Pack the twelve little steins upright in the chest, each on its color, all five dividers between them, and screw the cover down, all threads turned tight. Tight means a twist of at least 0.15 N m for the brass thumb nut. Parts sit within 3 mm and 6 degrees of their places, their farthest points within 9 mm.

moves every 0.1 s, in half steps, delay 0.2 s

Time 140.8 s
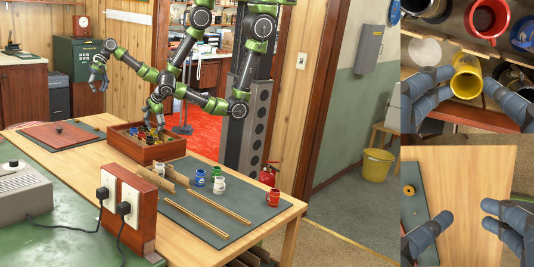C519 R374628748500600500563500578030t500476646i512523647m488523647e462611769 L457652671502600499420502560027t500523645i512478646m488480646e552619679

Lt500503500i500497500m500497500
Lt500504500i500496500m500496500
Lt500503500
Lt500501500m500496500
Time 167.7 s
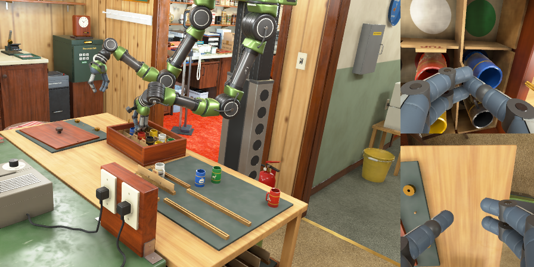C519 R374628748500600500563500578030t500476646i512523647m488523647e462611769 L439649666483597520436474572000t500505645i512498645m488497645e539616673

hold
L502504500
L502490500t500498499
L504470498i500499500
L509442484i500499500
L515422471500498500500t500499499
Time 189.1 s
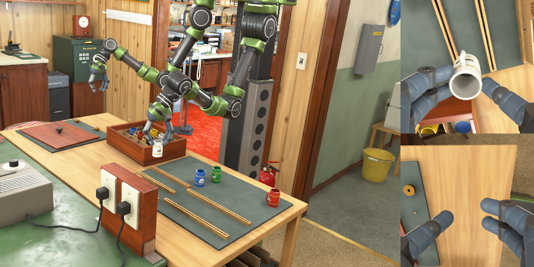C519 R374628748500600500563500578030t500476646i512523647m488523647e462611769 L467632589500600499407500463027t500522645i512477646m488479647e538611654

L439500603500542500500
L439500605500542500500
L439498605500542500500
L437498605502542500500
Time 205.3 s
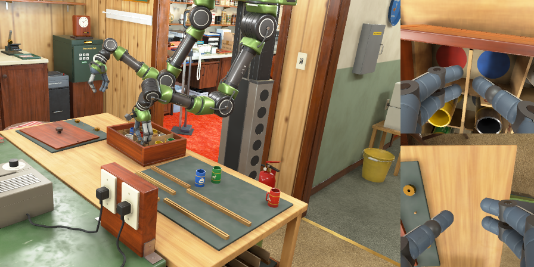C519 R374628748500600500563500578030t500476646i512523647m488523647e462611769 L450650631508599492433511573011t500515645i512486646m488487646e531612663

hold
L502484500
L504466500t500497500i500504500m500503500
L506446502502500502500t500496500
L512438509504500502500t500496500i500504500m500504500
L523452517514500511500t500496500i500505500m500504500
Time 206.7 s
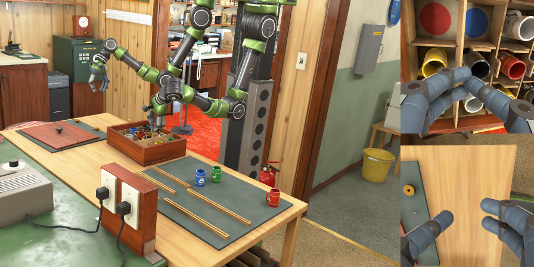C519 R374628748500600500563500578030t500476646i512523647m488523647e462611769 L461640641483597518435475572000t500504644i512496646m488496645e547617668

L502536502t500501500i500501500m500500501
L502536500t500500501m500499501
L502532500t500499500
L504526500
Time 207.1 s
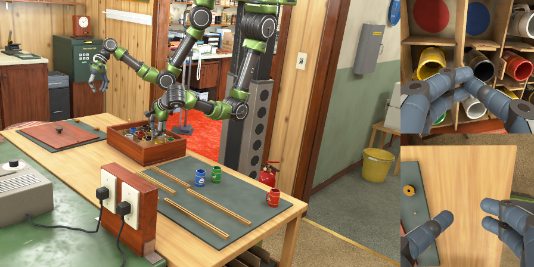C519 R374628748500600500563500578030t500476646i512523647m488523647e462611769 L461646641482596519435474572000t500506644i512497645m488496646e549618669

L502520500
L502512500
hold
hold
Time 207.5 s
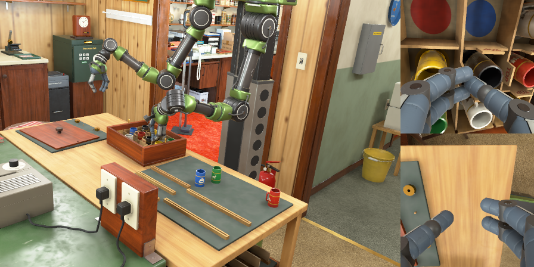C519 R374628748500600500563500578030t500476646i512523647m488523647e462611769 L461649641482596519436474572000t500506645i512498645m488497645e549618670

hold
L502490500
L504472498
L511442488
L521422477
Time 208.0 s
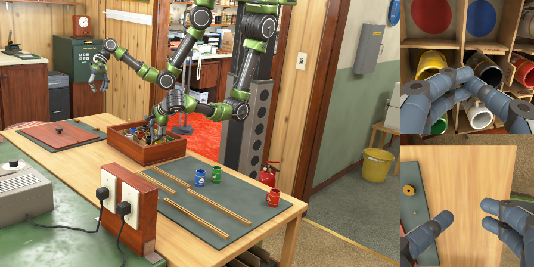C519 R374628748500600500563500578030t500476646i512523647m488523647e462611769 L461649641482597519435474572000t500506645i512497646m488496646e549618670

L532434463498490496500t500505501i500494501m500494501
L540458452496480492500t500517501i500484501m500484501
L553482432496472490500t500525501i500480501m500478501
L566492415496468490500t500521500i500478500m500478500
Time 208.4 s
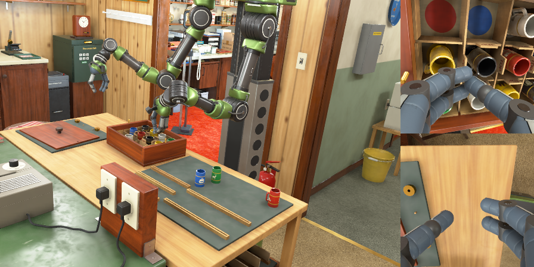C519 R374628748500600500563500578030t500476646i512523647m488523647e462611769 L465637637483597518433475570000t500508645i512494646m488493646e548617667

L574498403494466490500
L578498399494464490500
L581498397494464490500i500496500
L581500397495464488500m500499500
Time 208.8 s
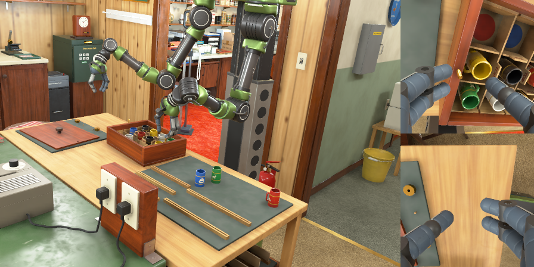C519 R374628748500600500563500578030t500476646i512523647m488523647e462611769 L476636621486598513419481555043t500531645i512472647m488471647e551617664

L581500397495464488500
L579500397495464488500
L579498397495464488500
L579498397493464488500
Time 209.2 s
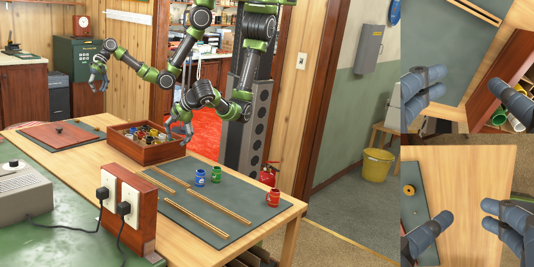C519 R374628748500600500563500578030t500476646i512523647m488523647e462611769 L490636602490599507407488536046t500532645i512470647m488469647e553616659

L576498403492466490500
L570500409494468490500
L559510425496472492500
L547522440496478492500
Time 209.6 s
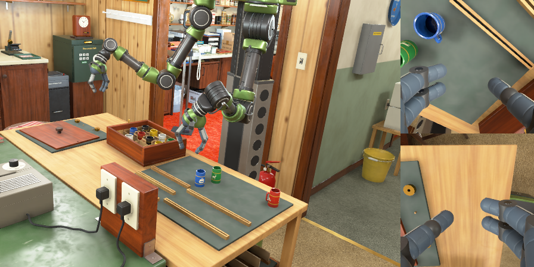C519 R374628748500600500563500578030t500476646i512523647m488523647e462611769 L504636583496600502401496515046t500532645i512469647m488469647e554614652

L530534463
L517538481
L508528494498498500500
hold
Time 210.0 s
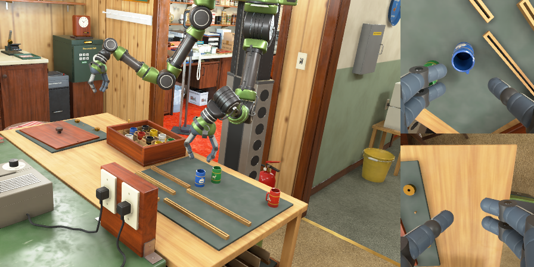C519 R374628747500600500563500578030t500476646i512523647m488523647e462611769 L511640573500600501400500503046t500532645i512469647m488469647e555614650

hold
hold
hold
hold
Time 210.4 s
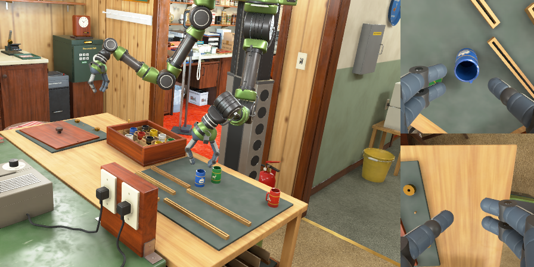C519 R374628748500600500563500578030t500476646i512523647m488523647e462611769 L512643573500600500400500502046t500532645i512469647m488469647e555614650

L500498502
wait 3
L502508502
L502520502
L502534502
L502542502
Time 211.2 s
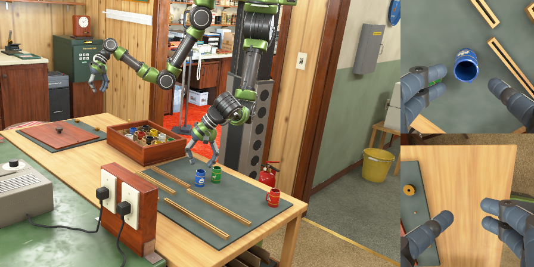C519 R374628748500600500563500578030t500476646i512523647m488523647e462611769 L512645573500600500400500502046t500532645i512469647m488469647e555614651

L502540502
L502532502t500496500i500504500m500505500
L502520502t500495500i500505500
L502510502t500495500i500505500m500505500
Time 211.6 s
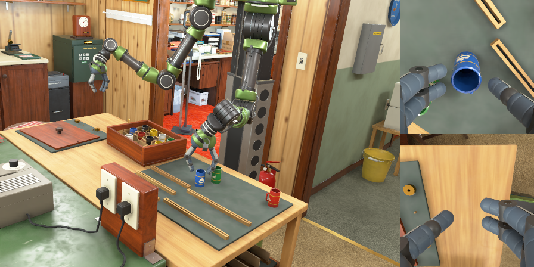C519 R374628748500600500563500578030t500476646i512523647m488523647e462611769 L512652573500600500400500502044t500531645i512470647m488470647e556615652

Lt500495500i500505500m500505500
Lt500495500i500505500m500505500
Lt500495500i500505500m500505500
Lt500498500i500502500m500505500
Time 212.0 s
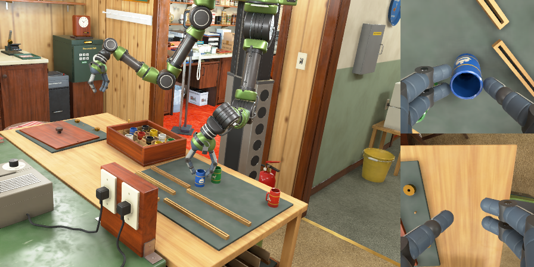C519 R374628748500600500563500578030t500476646i512523647m488523647e462611769 L512653573500600500400500502032t500525645i512476647m488476647e556615653

Lt500501500i500500499m500502500
L500496500t500495499i500504499m500503499
L500482500t500489497i500508498m500507498
L502462500
L502428502i500508498m500507498
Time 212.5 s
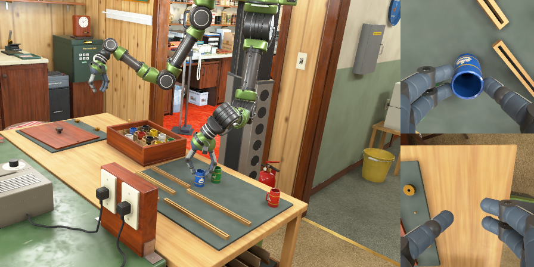C519 R374628748500600500563500578030t500476646i512523647m488523647e462611769 L512652573500600500400500502028t500523646i512477646m488479647e556615653

L498402506i500509498m500508498
L479400523500504500500
L456418544500508500500t500490496m500508497
L431450565500514500500t500488496i500510497m500509497
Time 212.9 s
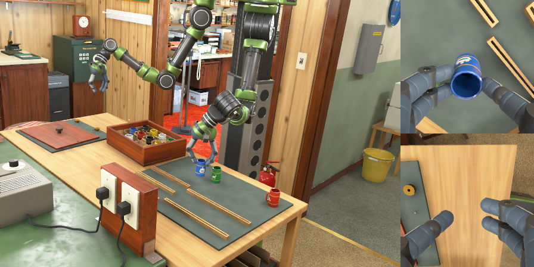C519 R374628748500600500563500578030t500476646i512523647m488523647e462611769 L510638574500600500400500503027t500523645i512478647m488479647e554614650

L414476580500516500500t500487496i500511497m500510497
L406492588502518500500
L404498590502518500500
L406500590500518500500
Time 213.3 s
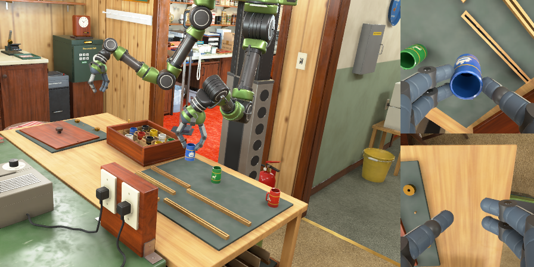C519 R374628748500600500563500578030t500476646i512523647m488523647e462611769 L496632587500600500401500512027t500522645i512478647m488479647e550614653

L406500590500518500500
L406498590500518500500
L404498588502516502500
L404498588502516502500
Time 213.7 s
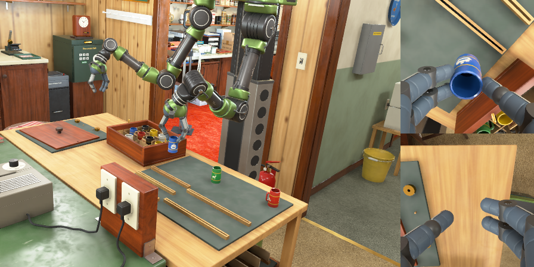C519 R374628748500600500563500578030t500476646i512523647m488523647e462611769 L479632603501600500403501523027t500522645i512478647m488479647e545615658

L406498588502518502500
L406498590500518502500
L406498588500518502500
L408498586500518502500
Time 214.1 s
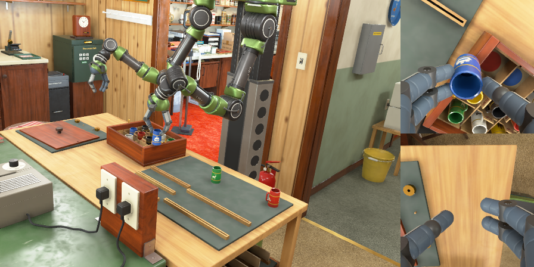C519 R374628748500600500563500578030t500476646i512523647m488523647e462611769 L462632619500600500406500534027t500522645i512478647m488479647e539614661

L414498582500516500500
L435504563500512500500
L456508542500508502500
L479508521502504502500
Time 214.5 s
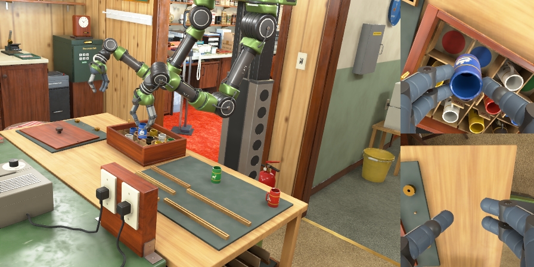C519 R374628748500600500563500578030t500476646i512523647m488523647e462611769 L446632634501600499410501543027t500522645i512478647m488479647e531612664

L494502508
hold
hold
hold
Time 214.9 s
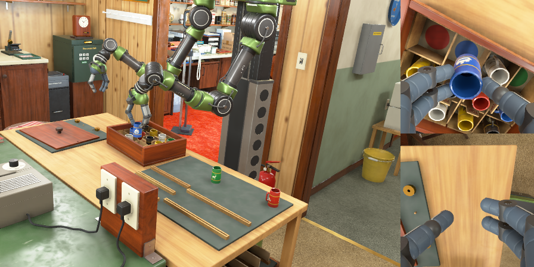C519 R374628748500600500563500578030t500476646i512523647m488523647e462611769 L443633637500600500410500544027t500522645i512478647m488479647e530611664

hold
hold
hold
L504498498
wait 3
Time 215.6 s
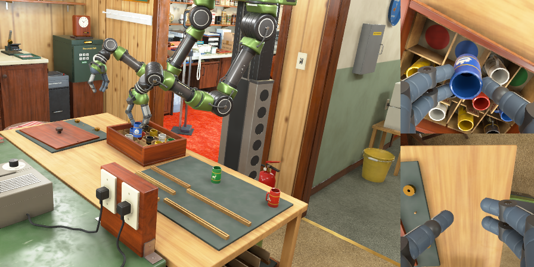C519 R374628748500600500563500578030t500476646i512523647m488523647e462611769 L443633636500600500410500544027t500522645i512478647m488479647e530611664

L502514500498500498500
L502532500498500496500
L502556500
L502570500
L504574500
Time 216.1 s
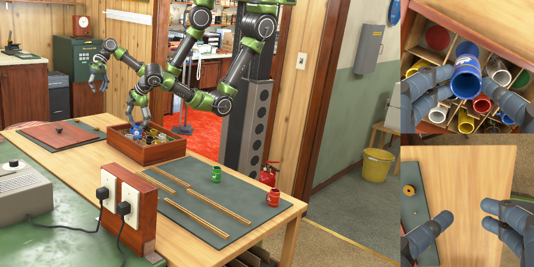C519 R374628748500600500563500578030t500476646i512523647m488523647e462611769 L443637636502600500410502544027t500522645i512478647m488479647e531612665

L504568500
L504550500
L502532500t500491497i500509497m500508497
L502516500t500497499i500503499m500503499
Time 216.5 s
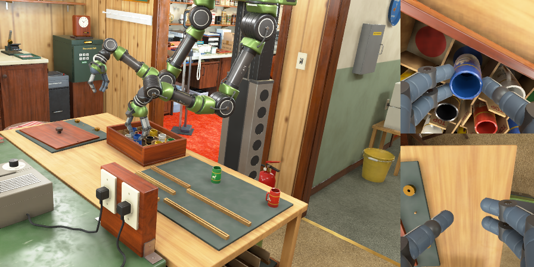C519 R374628748500600500563500578030t500476646i512523647m488523647e462611769 L443649636502600499410502544027t500522645i512478647m488479647e533613666

Lt500501500i500499500m500499500
Lt500502500i500498500m500498500
Lt500503500i500497500m500497500
Lt500504500i500496500m500496500
